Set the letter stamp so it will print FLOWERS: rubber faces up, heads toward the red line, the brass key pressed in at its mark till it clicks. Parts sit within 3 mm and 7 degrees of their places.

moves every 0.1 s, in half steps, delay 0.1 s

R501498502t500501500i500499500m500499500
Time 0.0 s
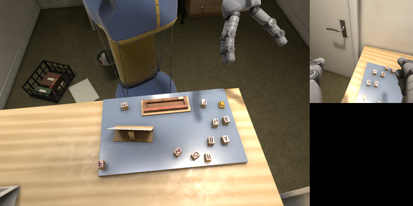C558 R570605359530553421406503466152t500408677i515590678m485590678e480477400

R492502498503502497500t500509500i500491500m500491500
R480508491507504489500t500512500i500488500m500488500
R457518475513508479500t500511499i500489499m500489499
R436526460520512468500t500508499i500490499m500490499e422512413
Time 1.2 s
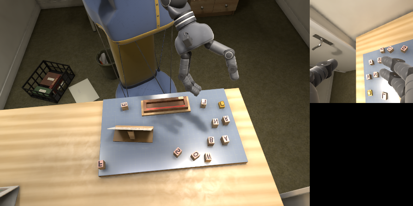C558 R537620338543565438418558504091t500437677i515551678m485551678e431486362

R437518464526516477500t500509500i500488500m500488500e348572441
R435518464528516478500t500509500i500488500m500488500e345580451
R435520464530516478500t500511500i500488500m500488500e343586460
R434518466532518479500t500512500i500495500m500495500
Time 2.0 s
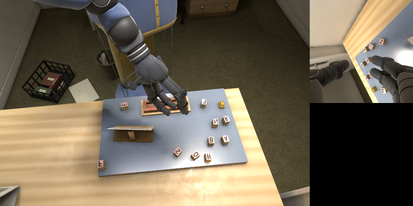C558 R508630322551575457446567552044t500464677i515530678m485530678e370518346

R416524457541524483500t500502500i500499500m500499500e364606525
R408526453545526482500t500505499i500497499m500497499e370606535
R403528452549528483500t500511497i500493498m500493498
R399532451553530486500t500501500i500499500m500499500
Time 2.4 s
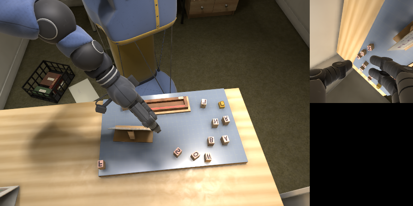C558 R490636312554579472466551579034t500470676i515527677m485527677e342538351

R398534453554530490500i500503501m500503501
R398538455553530494500
R397542457554530497500
R400548462552528498500
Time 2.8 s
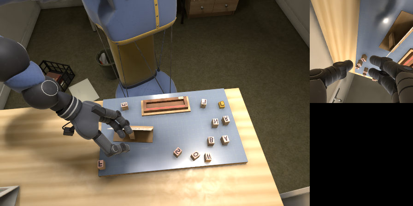C558 R468644303556582491489518598035t500470676i515527678m485527678e324559359

R403554468549526501500e481536512
R414560479542522504500e488530505
R434560490532516506500e492542498
R457554500519510505500e490550498
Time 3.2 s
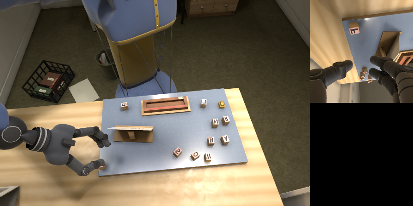C558 R449656297556582510506484599036t500470676i515528678m485528678e318569362

R474542506509506504500e492540500
R487524509e496526501
R497508505
R501500502
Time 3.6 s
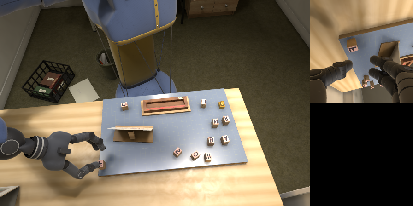C558 R443664298555582513510478597035t500470676i515528678m485528678e316577362

hold
hold
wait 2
R501494504
R502492507
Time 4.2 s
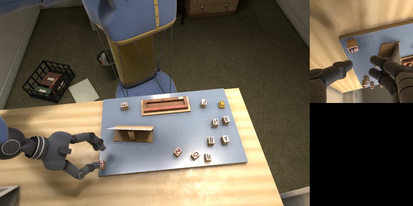C558 R443665297555583513510478597035t500470676i515528678m485528678e316577362

hold
R501496502
hold
hold
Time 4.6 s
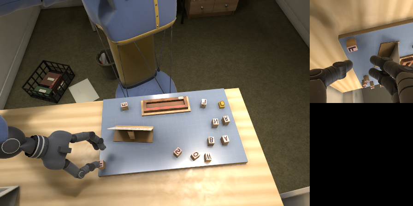C558 R444664298555583513510478597035t500470676i515528678m485528678e316577362

R500504498
R500514492
R499522485e507514489
R498526483e509522488
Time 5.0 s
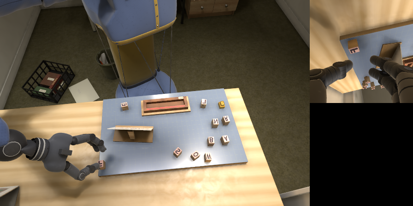C558 R444666296555583513510478597035t500470676i515528678m485528678e317577362

R497524487e502522492
R499516494e499516496
R500508500
hold
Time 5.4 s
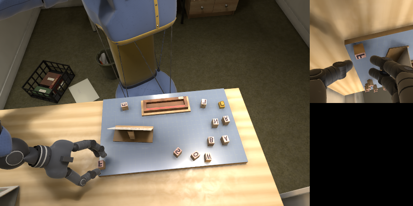C558 R443671293555583513510478597035t500470676i515528678m485528678e318581360

hold
R501510502
R501522502498502500500t500503500i500498500m500498500
R501526502500504500500t500504499i500497499m500497499
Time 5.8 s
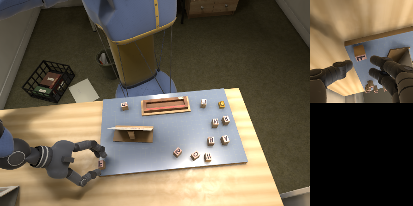C558 R443673294555583513510478597035t500470676i515528678m485528678e318581359

R501520504t500502500i500497500m500497500
R501510502t500504500i500496500m500496500
Rt500503501
Rt500504500i500496500m500496500
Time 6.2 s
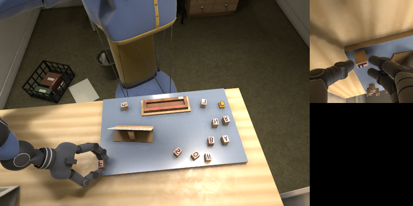C558 R443677294555583512512478597027t500474676i515524678m485524678e318583359

Rt500504500i500496500m500496500
Rt500505500i500496500m500496500
Rt500503499i500498499m500499499
Rt500511496i500491497m500493498
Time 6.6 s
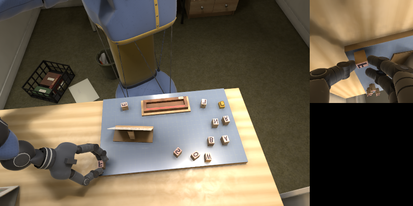C558 R443677294555583512512478597020t500478677i515521678m485520678e318583359

R499494504t500518492i500485494m500487495
R499478504t500518492i500484494
R503458503i500481493m500491497
R514430503498498500500t500513495m500497499
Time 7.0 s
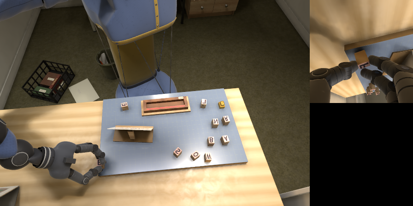C558 R443675294555582512512478597010t500483674i515523678m485508673e317583360

R527410507m500499500
R546402530t500512496i500481494m500501501
R565408557t500511496i500483494m500502501
R574422579500502500500t500510496i500485495
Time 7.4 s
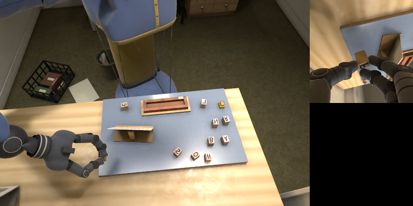C558 R450657297555583511511479597009t500483675i515523678m485507673e318580359

R577440592502502500500t500508497i500486496m500502501e510478494
R579456601502502500500t500507498m500502501
R580466605t500506498m500503501
R577482609502502499500t500505498m500503501
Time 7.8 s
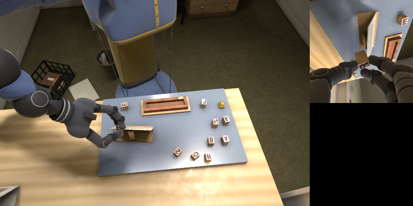C558 R466646316555583510514479597011t500482675i515523678m485509674e320575358

R574494610502502499500t500505498i500489496m500503501e519488482
R572512612502502499500t500505498i500488496e524486477
R566528610t500507498i500487496m500500501e529488474
R555552604m500499500
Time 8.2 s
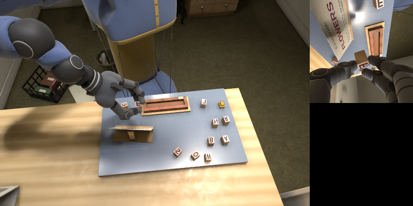C558 R481646339555583509516479596013t500481676i515522678m485512675e326571353

R541570588502502499500i500486496
R522580563
R508576537t500507498i500489497m500500501
R500558516t500506498i500490497m500501501e497526497
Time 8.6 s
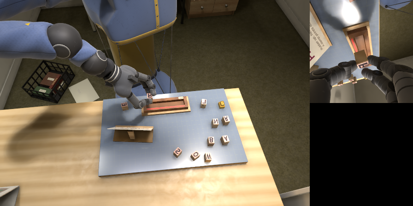C558 R488661355555583509517478596013t500481676i515521678m485511675e334572346

R501538506t500505498i500491497m500502501e494514501
R501518502t500504498m500503500
Rt500503499i500492497
R500498502
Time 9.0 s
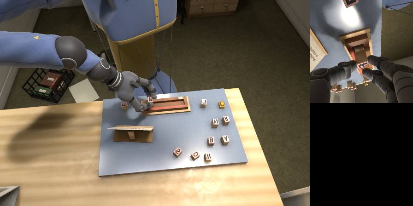C558 R488668356555583510516478596015t500480676i515521679m485513676e335575344

Rt500505498i500490497m500500501
Rt500508498i500489497m500498500
Rt500508497
R499500504
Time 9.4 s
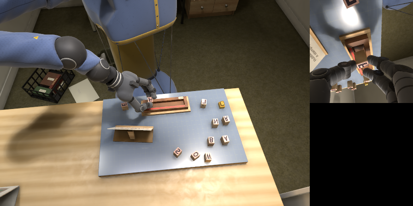C558 R488668356555583510516478596015t500480677i515521678m485514677e334575345

R497502503500502498500t500506498i500491497
R495502503501504496500t500505499m500501500
R493502502499506496500t500504499i500492497
R495502503t500504499m500502501
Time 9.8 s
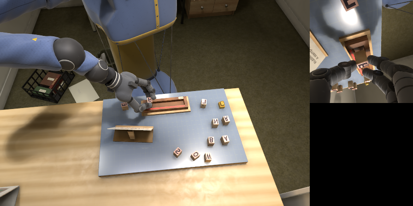C558 R487669356557582509517477596014t500480677i515521679m485513676e333576346

R497504503500502500500t500504499
R499508504t500503499i500493498
R500508502m500501500
R500508502i500494498m500502500
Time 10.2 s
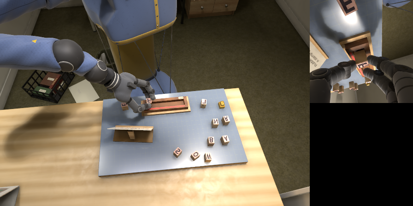C558 R486670356557581508519477595016t500479677i515521678m485514677e331578347

R500508502
R500506502
R498504501t500505498i500493498m500499500
R495504503i500492498
